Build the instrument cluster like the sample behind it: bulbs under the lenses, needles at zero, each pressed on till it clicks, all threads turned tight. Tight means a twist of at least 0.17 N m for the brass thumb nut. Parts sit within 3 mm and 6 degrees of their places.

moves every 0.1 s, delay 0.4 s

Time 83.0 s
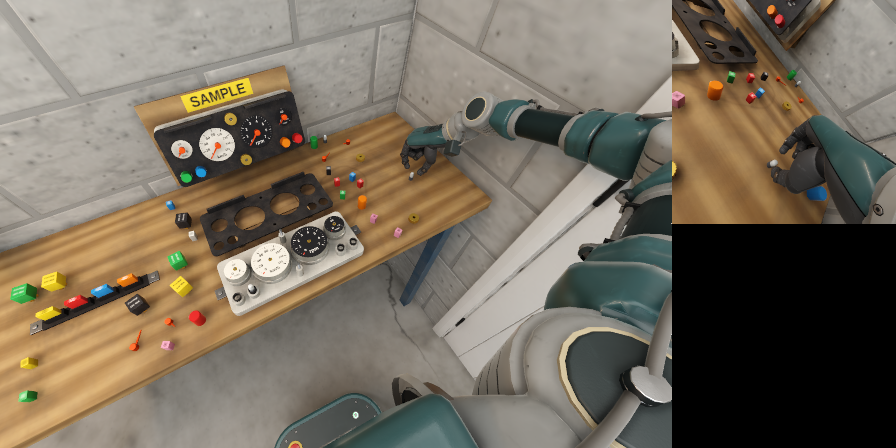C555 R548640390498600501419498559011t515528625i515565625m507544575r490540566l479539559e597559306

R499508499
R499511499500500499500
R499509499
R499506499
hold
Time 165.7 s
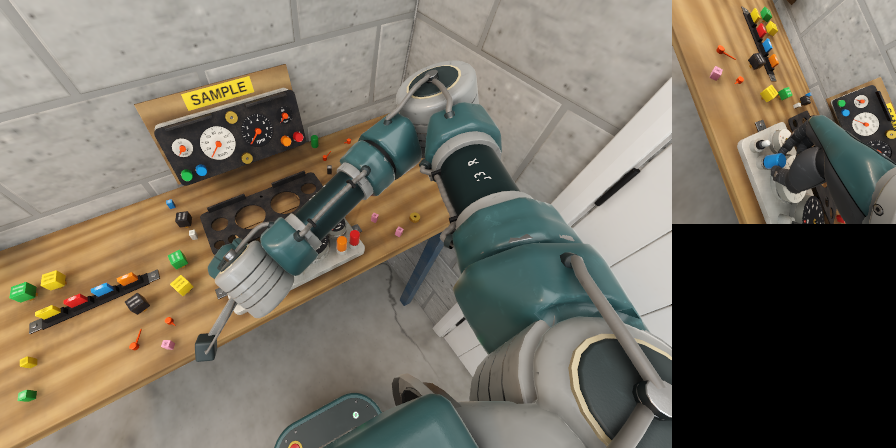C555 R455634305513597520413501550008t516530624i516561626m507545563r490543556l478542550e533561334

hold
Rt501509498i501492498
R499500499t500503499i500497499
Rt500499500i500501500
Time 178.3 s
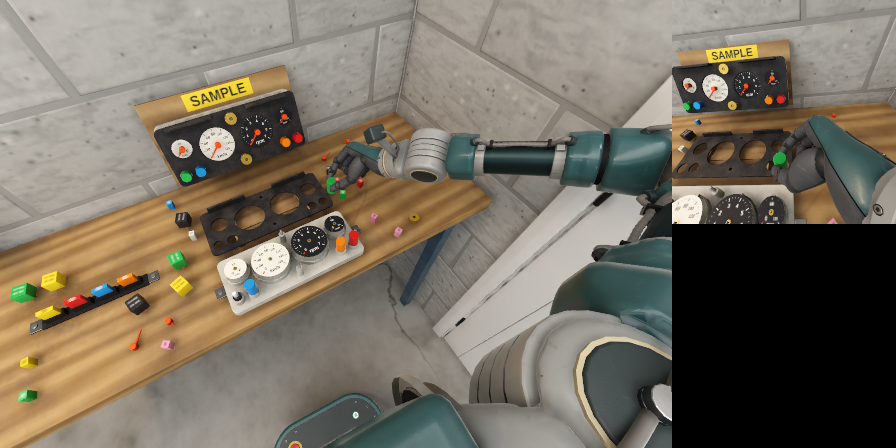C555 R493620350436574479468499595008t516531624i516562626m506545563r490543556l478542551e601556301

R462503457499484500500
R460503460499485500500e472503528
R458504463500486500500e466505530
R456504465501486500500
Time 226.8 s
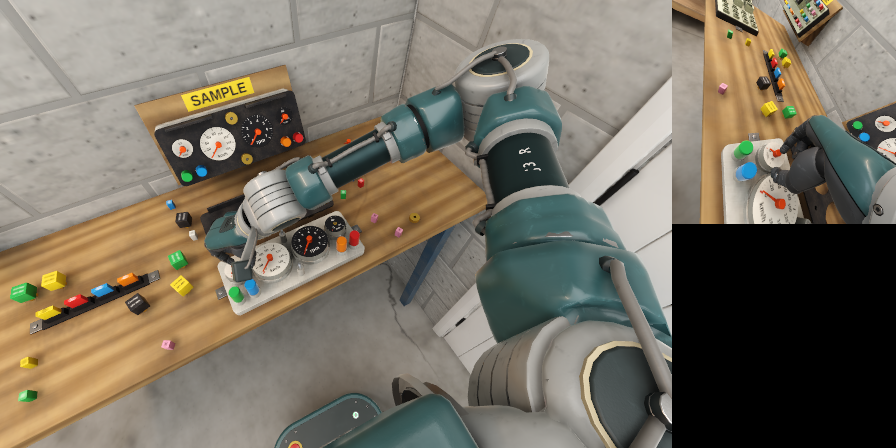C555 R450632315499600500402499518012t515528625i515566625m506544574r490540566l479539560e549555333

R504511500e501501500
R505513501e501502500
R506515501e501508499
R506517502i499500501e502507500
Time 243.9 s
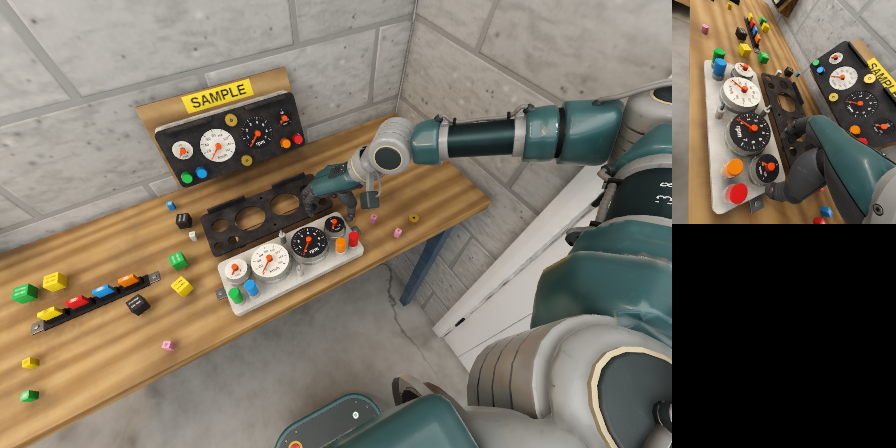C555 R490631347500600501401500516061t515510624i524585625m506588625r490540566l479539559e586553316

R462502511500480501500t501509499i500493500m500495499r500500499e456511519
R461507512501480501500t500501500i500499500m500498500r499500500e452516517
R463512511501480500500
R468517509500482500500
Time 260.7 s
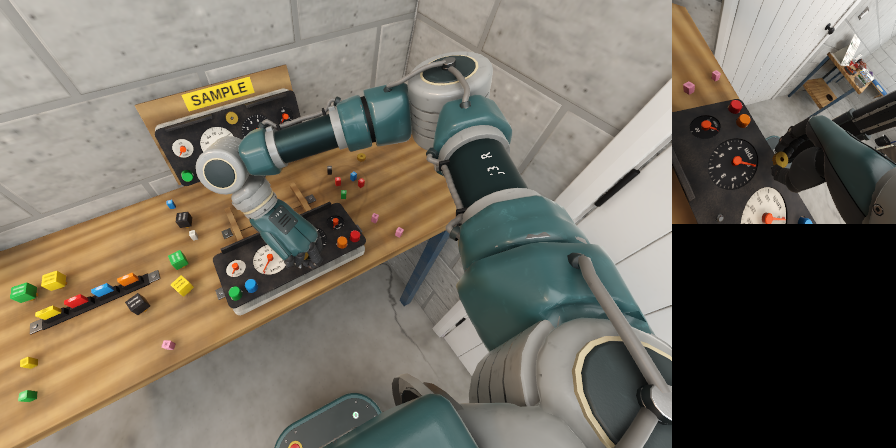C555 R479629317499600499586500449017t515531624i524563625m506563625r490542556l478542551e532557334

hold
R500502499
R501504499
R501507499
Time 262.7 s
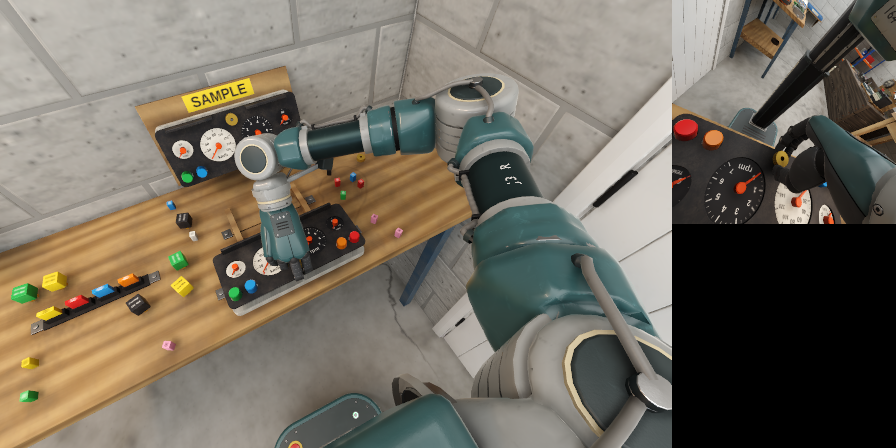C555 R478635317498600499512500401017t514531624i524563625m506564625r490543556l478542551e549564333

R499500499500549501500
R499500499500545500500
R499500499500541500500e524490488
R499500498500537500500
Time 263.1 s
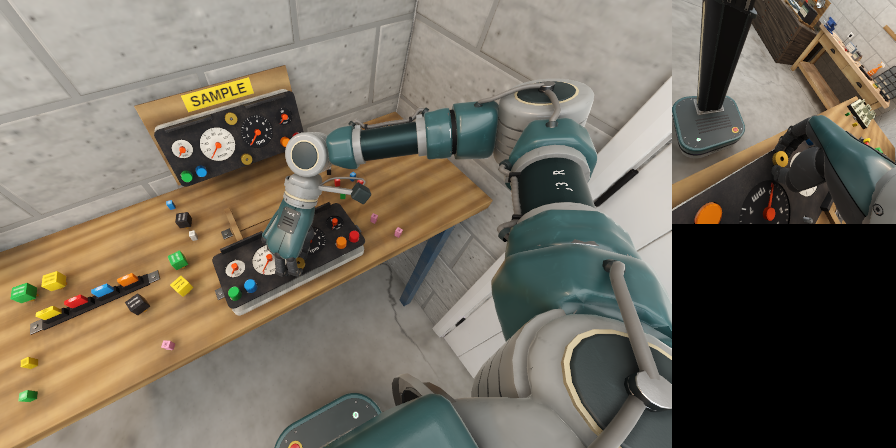C555 R478634317499600500437500422017t515531624i524563625m506563625r490543556l478542551e569562327

R499500498500535500500e517506489
R499501498500535500500
R500501498501535500500
R499500498501535500500t502512496
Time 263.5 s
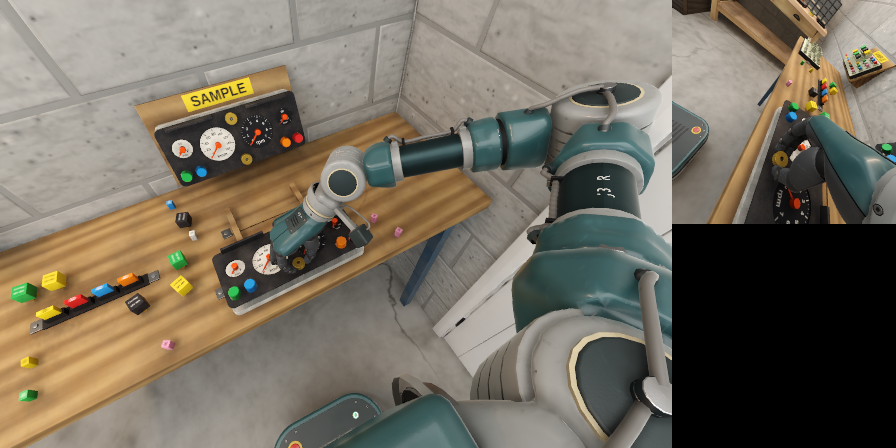C555 R478634317499600500404500473017t515531625i524562625m506563625r490543556l478542551e578559322

R499501498500537500500
R499501499500542500500
R499500499501547499500
R499500498501551499500
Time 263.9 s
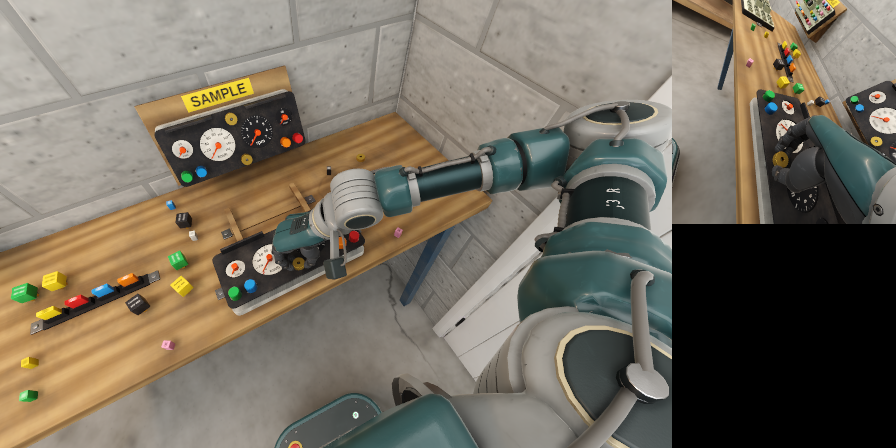C555 R478634316499600500403499524017t514531624i524562625m506563625r490543556l478542551e582565319

R498501498500553499500
R498501499500554499500e445533512
R499500498501552499500
R499500497501544499500e452512509
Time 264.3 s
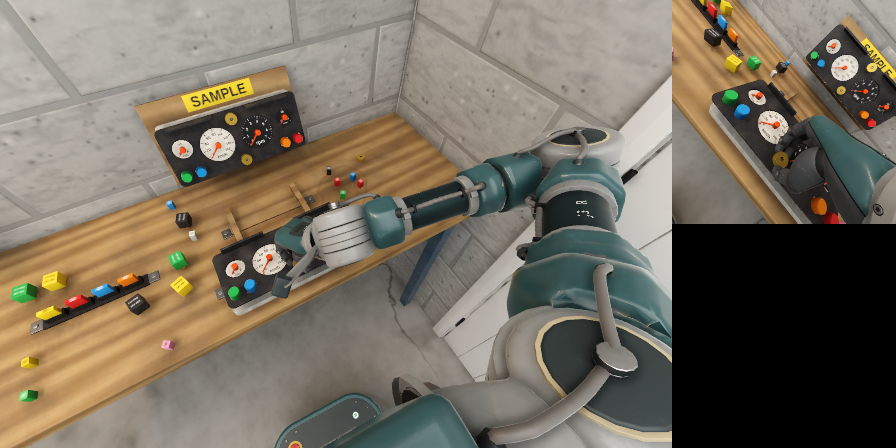C555 R478634316499600499440500580017t514531624i524562625m506563625r490543556l478542551e573577322

R498501497500536498500t504512497e455476520
R499501498499532498500e457457522
R499500499500530498500e464461516
R499499499500527499500e471473508
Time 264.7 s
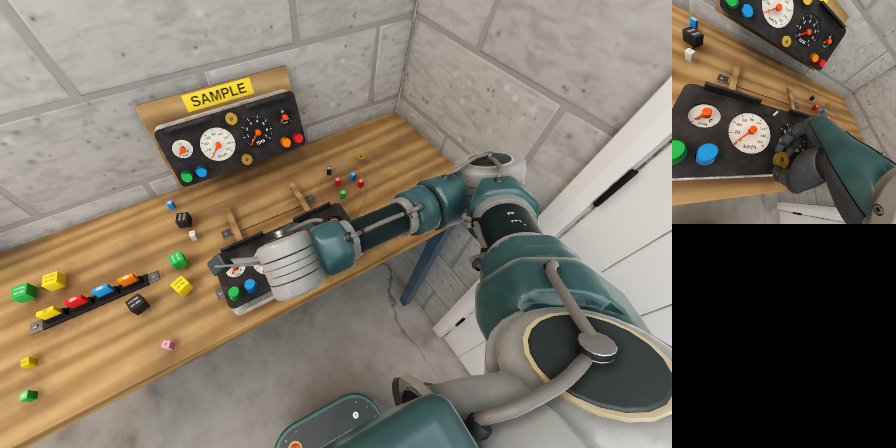C555 R478634316498600499510501599017t514531624i524562625m506564625r490543556l478542551e552588326

R499499499500518499500e484486504
R499500499499508499500
hold
hold
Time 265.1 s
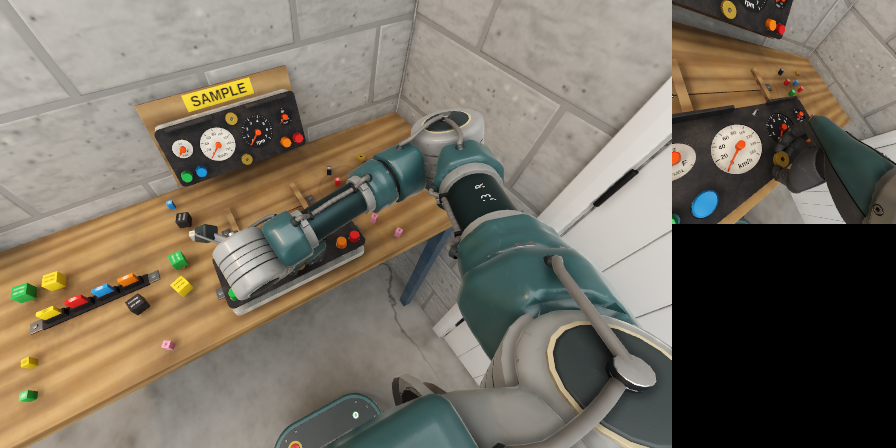C555 R478635316499600499552501585017t514531624i524562625m506564625r490543556l478542551e537573332

R499500498500497499500t502507499i499495499m500496499e500493502
R499500498500494499500t500502500i500499500m500499500e500488503
R499500498500486500500t500499500i500501500m500501500
R499500498500476500500t500499500i500501500m500502500
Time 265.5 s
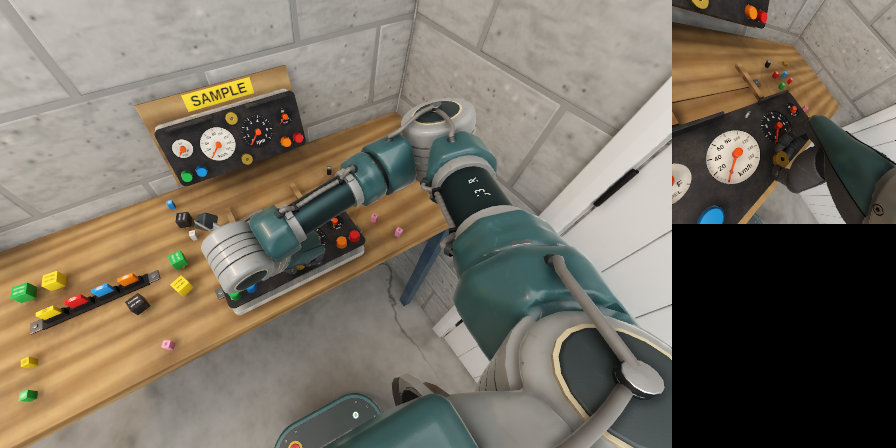C555 R478635316499600499558502581017t515531624i524562625m506564625r490543556l478542551e535572333

R500500499500463500500t500498500i500502500m500502500e524480502
R500499499500452500500t500497500i500502500m500502500
R500498499500447500500t500496500i500503500m500503500e546472496
R501499499500445500500m500502500
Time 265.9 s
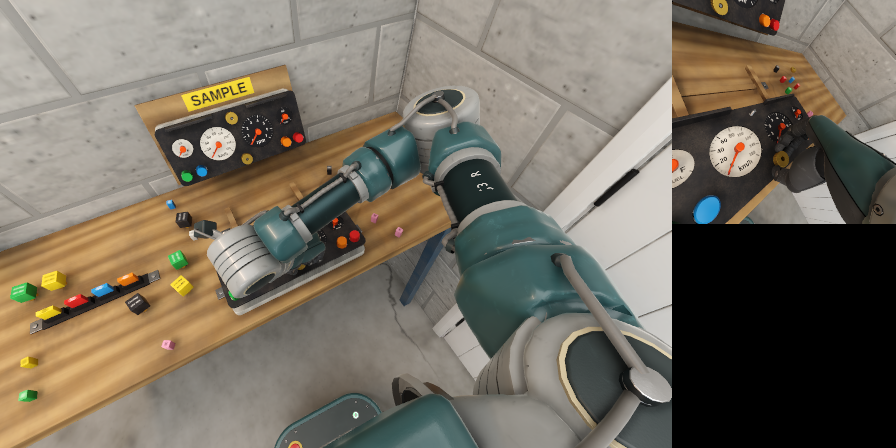C555 R478634316499600499539501592020t515530624i524564626m506566626r490543556l478542551e537567334

R501499499500445501500i500502500r500499502l500500503
R500499499500445501500r500498506l500499503e554473482
R499499499500445501500i499501500r500498506l501498506
R499499500500448501500r500500502e520466487
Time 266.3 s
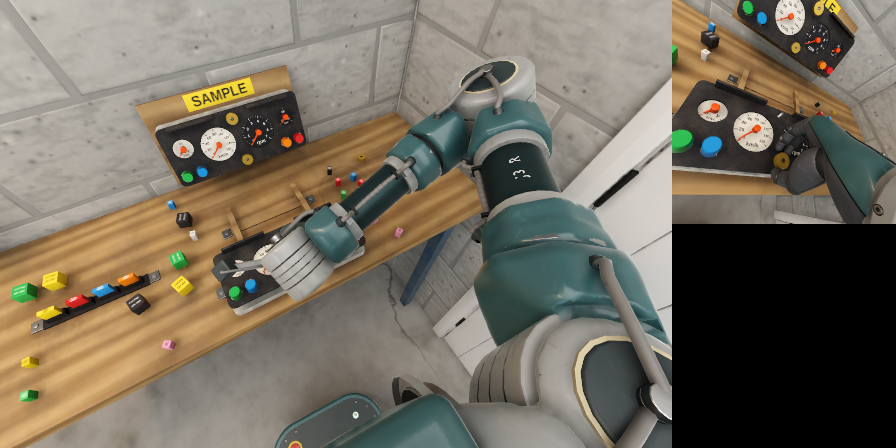C555 R478635316500600499464501593027t514526624i524567626m506569626r490543556l478542551e555557332

R499499500500463501500r500500502l500500503
R499499501500478501500r500500502l500500502
R499500500500484500500
R500499500500486500500r500500502e490482500
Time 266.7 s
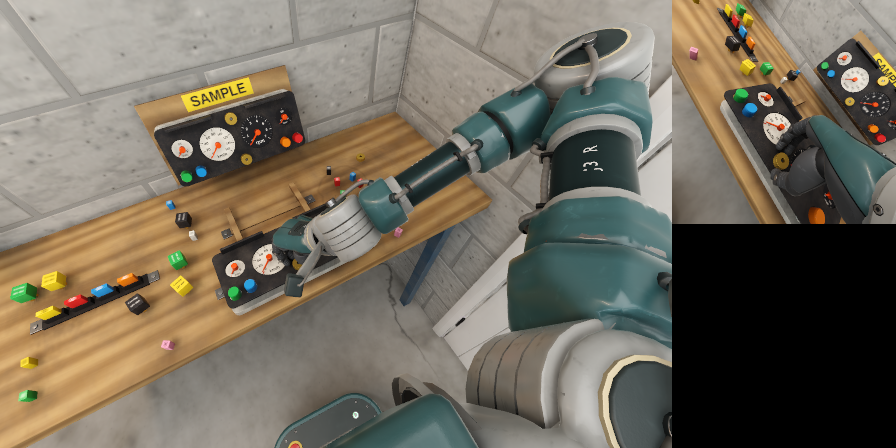C555 R478634316500600500407500538028t515525624i524569626m506569626r490541562l479540557e570544326

R500499500500486500500r500500502l500499501
R500500499500486500500
R500500499500485500500
R500500499500485500500
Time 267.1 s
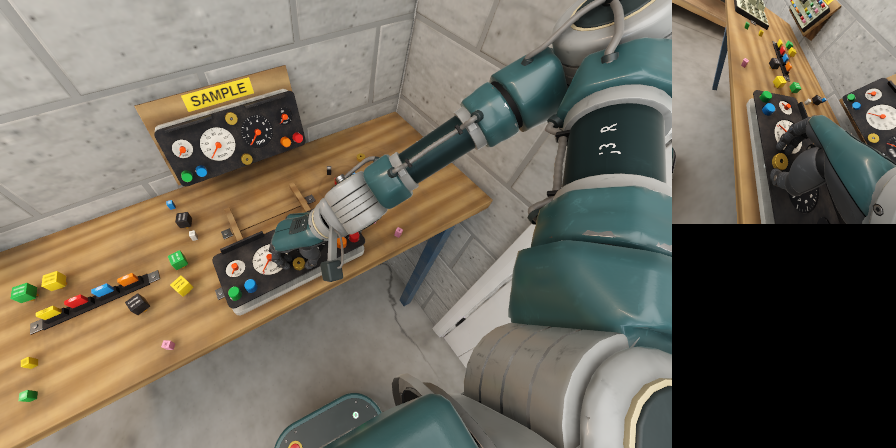C555 R478634317499600500400499510029t515525624i523569626m506569626r490541564l479540559e567535326

R499500499501486500500e500503501
R499500498501486500500
R499500496500486500500
R500500497499486500500
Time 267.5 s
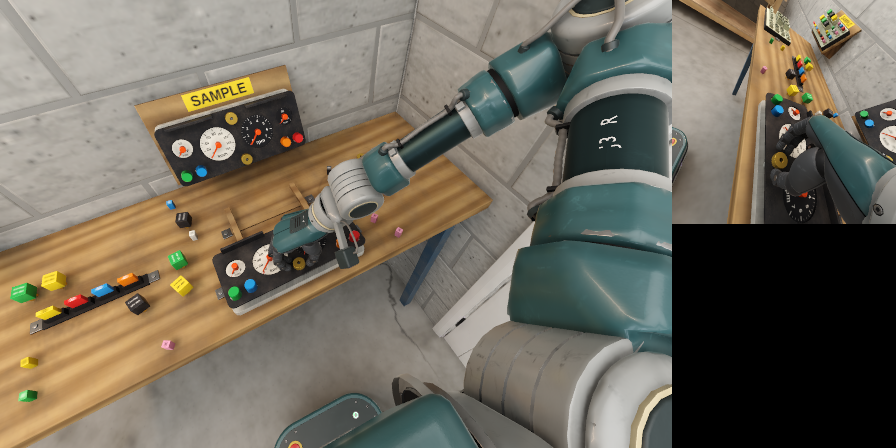C555 R478634317498600500401498488029t515525624i523569626m506569626r490541566l478539560e565533326

R500500498500486500500e513527499
R500500498500486500500
R500500498500487500500e504519500
R499500499501478499500e500527502
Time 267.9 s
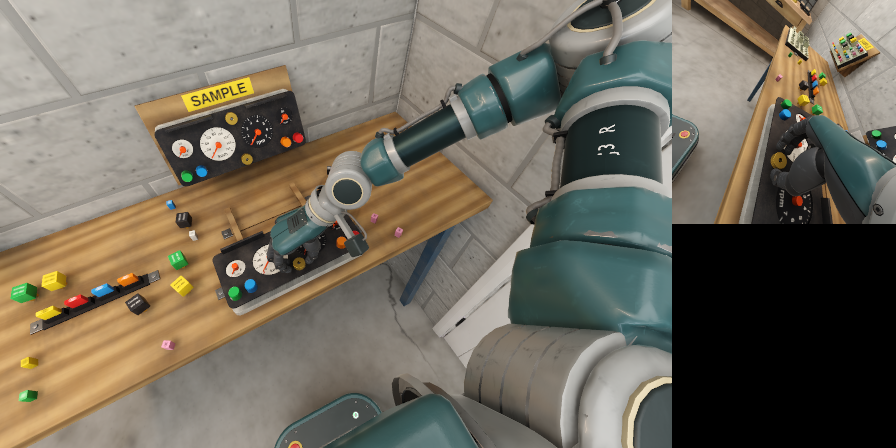C555 R478634317498600500405499469029t515525624i523569626m506569626r490541566l478539560e569540326

R500500500501461499500
R500500500500449500500
R498499499500445501500e459510515
R498500498500445500500
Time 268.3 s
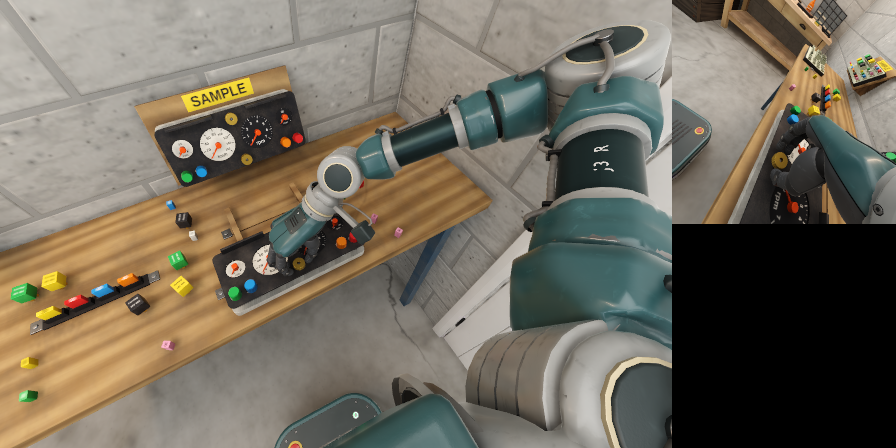C555 R478634317499600501416499446029t515525624i523569626m506569626r490541566l478539560e570550326

R499499499501445500500e450501512
R500500499501445499500
R500500499501445499500e452497505
R499500499501445499500
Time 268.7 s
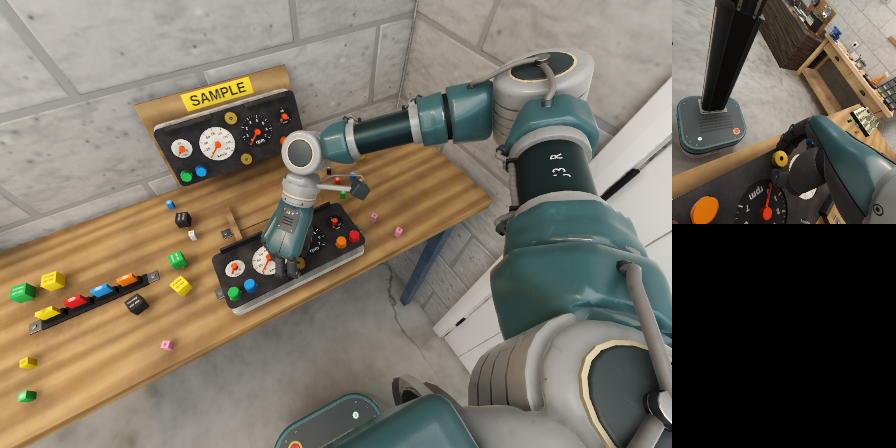C555 R478634317498600500479499402029t515525624i523569626m506569626r490541566l478539560e555556332

R499500499501445499500e460493501
R499500499501451500500e467488499
R499499499501462500500
R500500499501477499500
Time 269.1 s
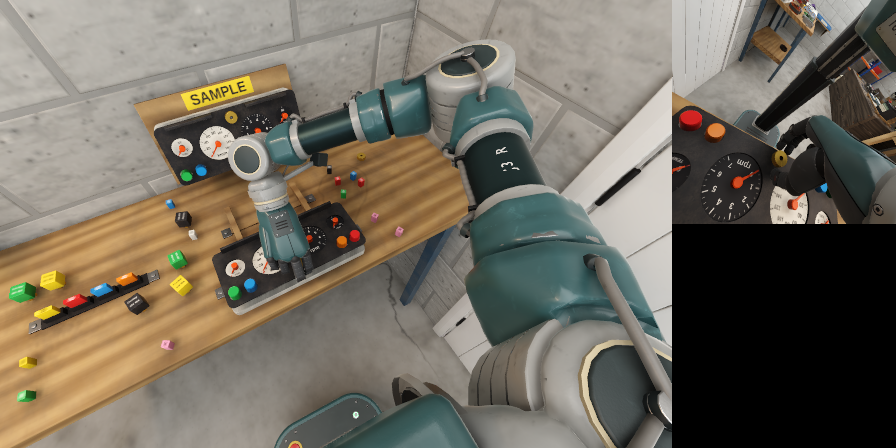C555 R478634316498600498558500419029t515525624i523569626m506569626r490541566l478539560e536555334

R500500499501490499500
Re497496499
R500500499
hold
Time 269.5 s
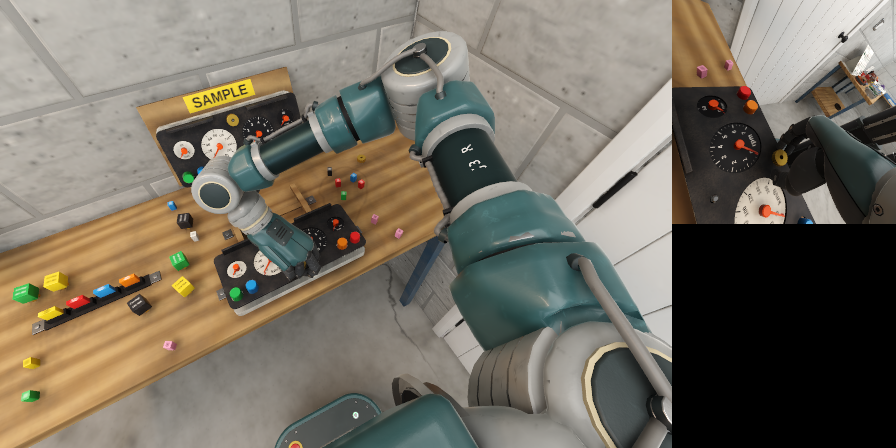C555 R478636316499600498594501465029t515525624i523569626m506569626r490541566l478539560e526553334

hold
R500500499500501500500t500505500i500494500m500494500
R500500499500502500500
R500500499500503500500t500505500i500494500m500494500
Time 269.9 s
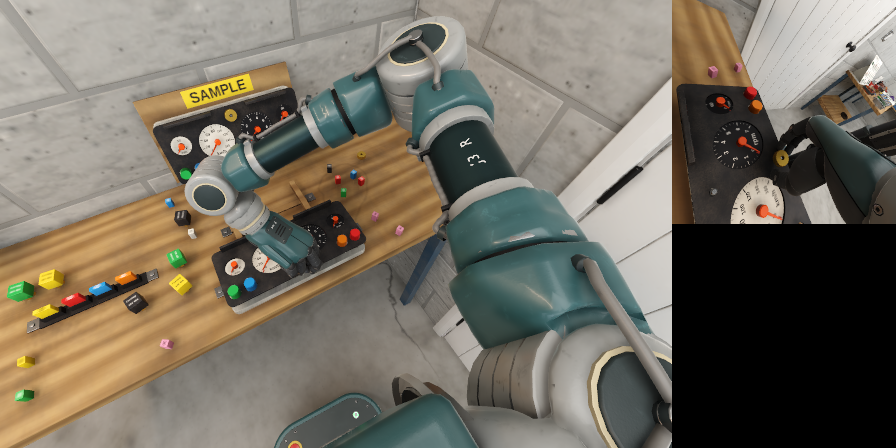C555 R478633316499600499594501465029t515525624i523569626m506569626r490541566l478539560e525549334

R499500499500503500500t501500500i500498499m500498499
R499499499500503500500t501504499i500496499m500496498l501501499
R499499499501503500500t501510497i499494498m500494497r500500497l501501498
R499499499501505500500t501512496i499492498m500493497l501500497
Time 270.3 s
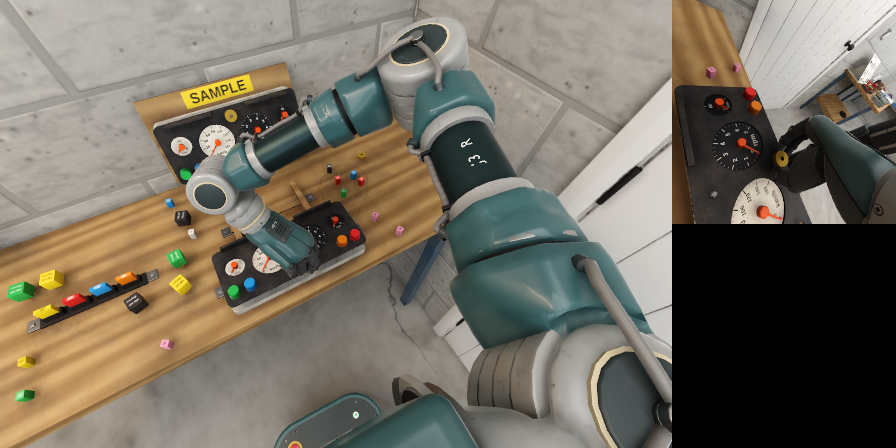C555 R478633317499600499593500463020t515529625i524564626m506565626r490541566l478539560e525550334

R500499499500510500500t501511497r500500497l501500497
R500499499500525501500m500492497r500500497
R500499499500540501500i498492498r500500497l500500498e524503501
R500500499500550500500r500500497l500500498
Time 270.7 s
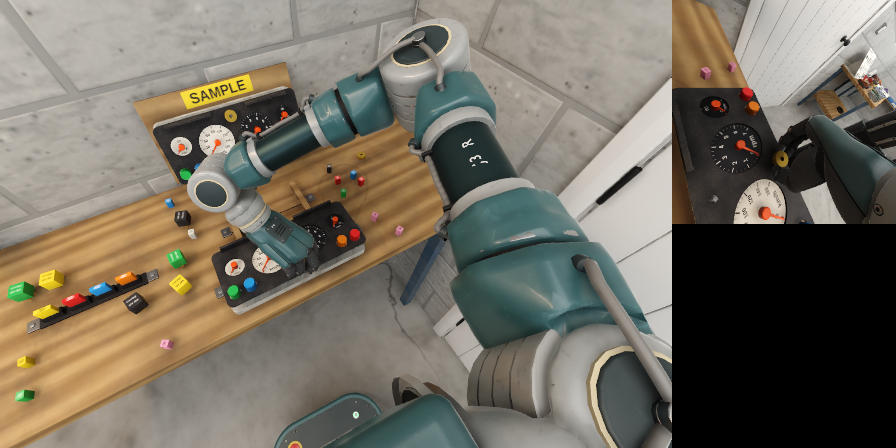C555 R478633317499600499591500458017t515531624i524564626m506564625r490541563l479539557e526550334

R500499499500554500500t502511497r500500497l500500498e539505500
R500499499500556500500
R500500499500557500500r500501498l500501498
R500500499501557500500
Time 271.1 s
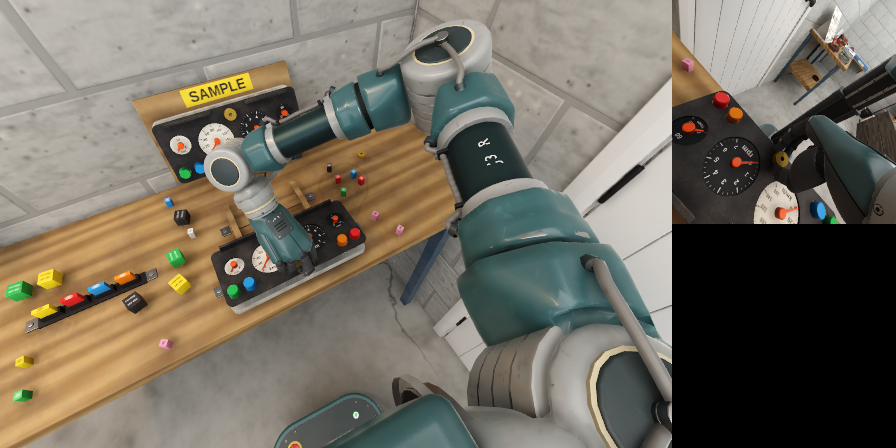C555 R478631317499600500556500417017t514531624i524563626m506563625r490540560l479539555e536550334

R500500499501557500500
R500500499501556501500r499501499l500501499
R500500499500554501500
R499499498500542501500
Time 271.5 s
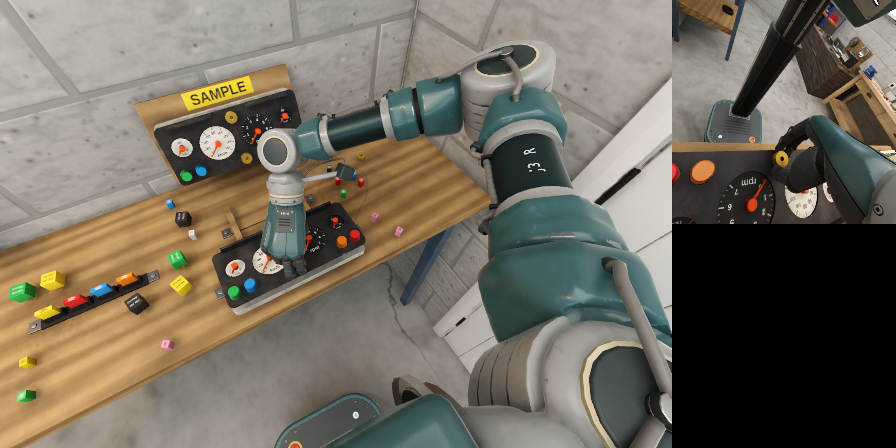C555 R478634317499600500474500403017t515531624i524563626m506563625r490541557l479540552e556555332

R499499498501530500500m499493498r500501499l500501499e507471495
R499500499501524500500
R499499499500523500500e500475497
R500499499500522500500e502486497
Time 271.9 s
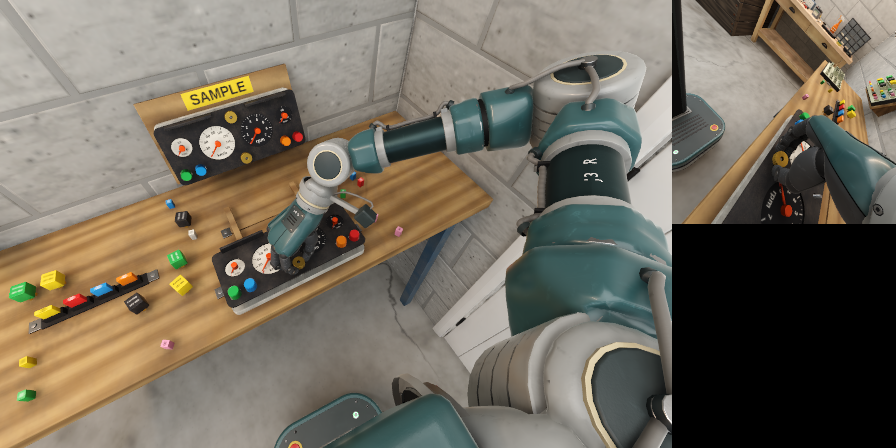C555 R478633317499600500415499448017t515531624i524563626m506563625r490542557l478541551e573553325

R500500498500522500500e508502496
R500500498500523500500e515518494
R500500498500523500500
R500500498501523499500
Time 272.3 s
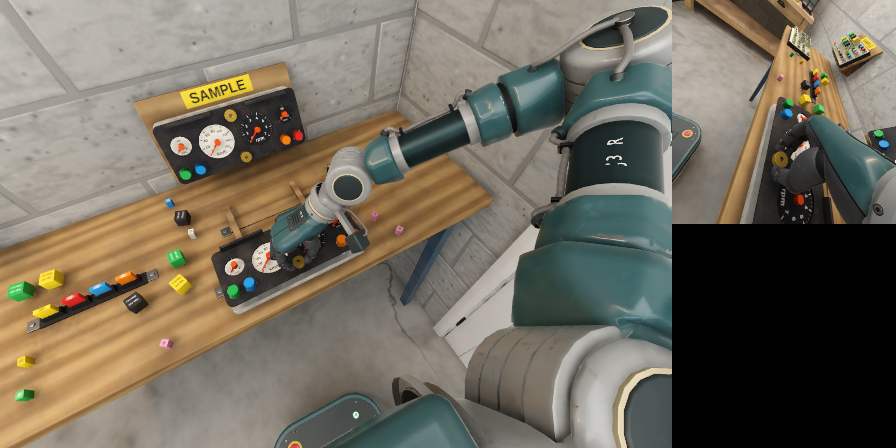C555 R479632317500600500402500480017t515530624i524562626m506562625r490543556l478542551e572541325

R500500498501524499500
R500501498500532499500
R500500498500540500500
R500500498501546500500e480523510
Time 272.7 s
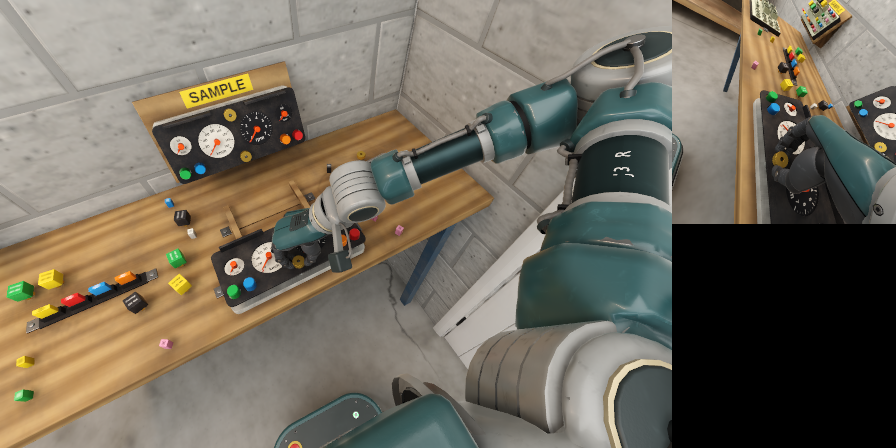C555 R479632316500600500401500514017t515530624i524562626m506562626r490543556l478542551e578549322

R499501498501551499500
R498501498500556499500e447525520
R499501498500557499500
R499501498501557499500e441526512
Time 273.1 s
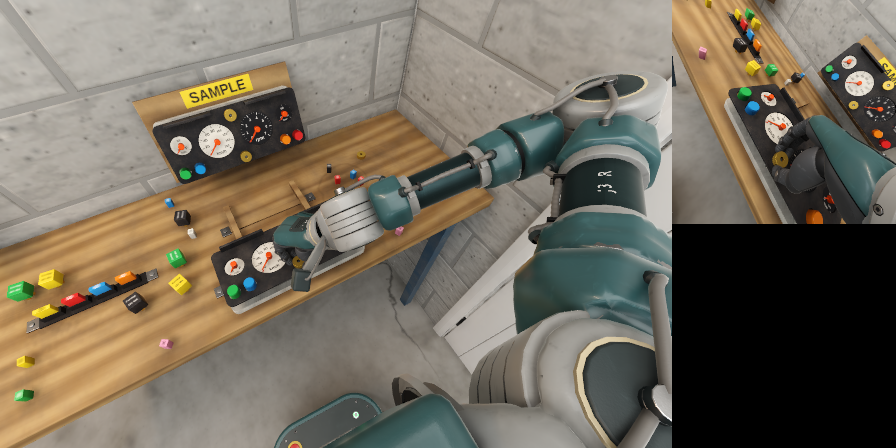C555 R478633316500600499423500564017t515531624i524563626m506563626r490543556l478542551e574560324

R499501497500557499500e440509510
R498500498500552498500e445490509
R498500498500541498500e457481506
R499500498500527499500e474483503
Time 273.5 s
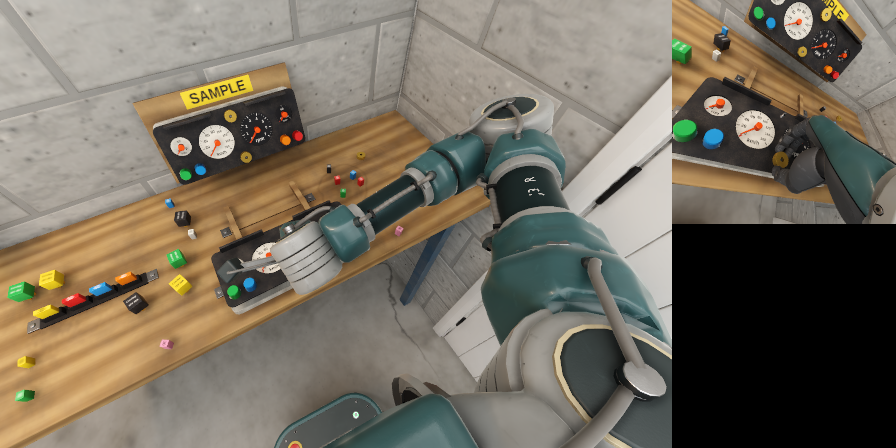C555 R478633316498600499508502600017t514530624i523562626m505562626r490543556l478542551e552571331

R499500498500512499500
hold
hold
R499500498499498499500t502507499i500496499m500497499e499493501
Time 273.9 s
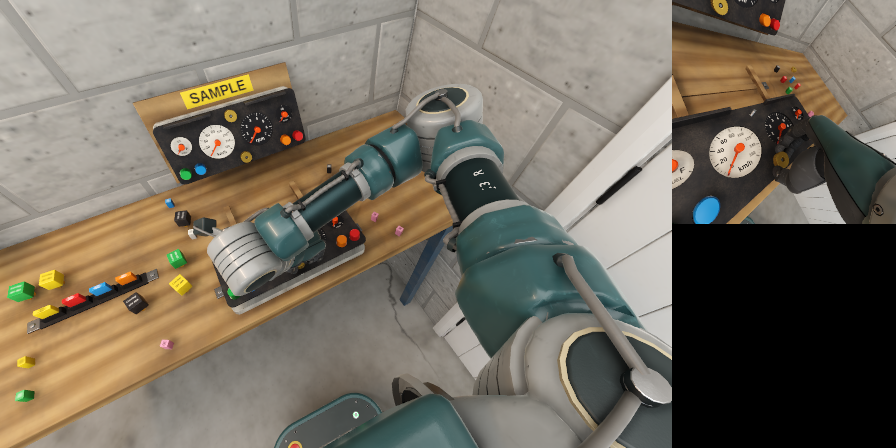C555 R478633316499600499556501583017t513531624i523562626m505563626r490543556l478542551e534566334

R499500498499494499500t500501500i500499500m500499500e498487501
R499500498500486500500t500499500i500501500m500501500e503482502
R499500498500476500500t500498500i499501500m500501500
R500499498500463500500t500498500i500502500m500502500e521479501
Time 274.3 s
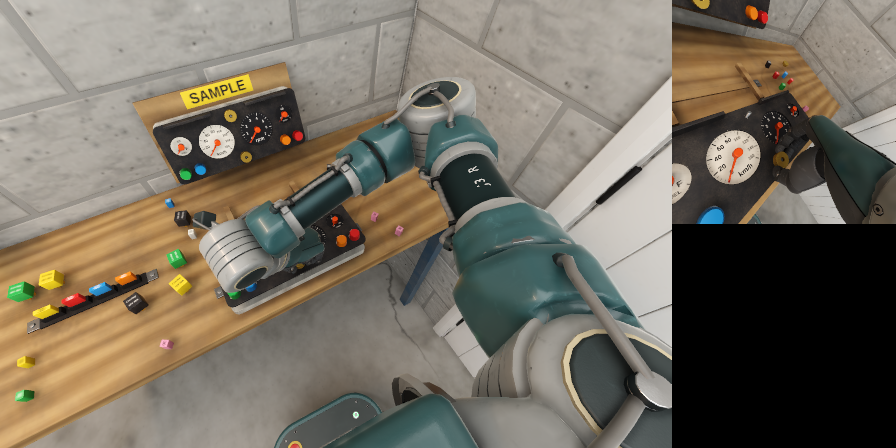C555 R478633316499600499557501582017t513530624i524562626m505563626r490543556l478542551e533565334

R500499498500452500500t500497500i500502500m500502500
R500499498500446500500t501496500i500505499m500504499r500498502l500499501
R501499499500445500500t501497500m501503499r500498506l501498505
R501499499500446500500t501499500r500500505l500498504
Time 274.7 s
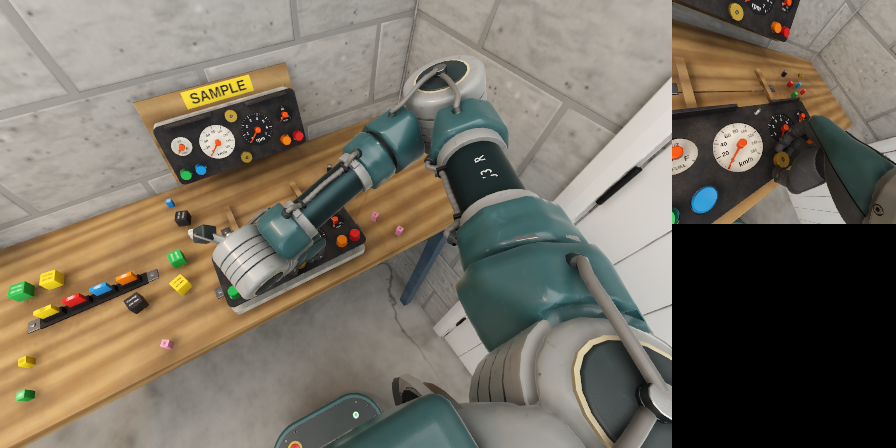C555 R478633316500600499524501597022t513528624i523564626m505566626r490543556l478542551e537557334

R500499499500446501500r500500503l501499505
R499500499500445501500r500500502l501499504
R499500500500448501500i500499500r500500502l501499504e523470486
R499499500500462501500r500500502l500500502
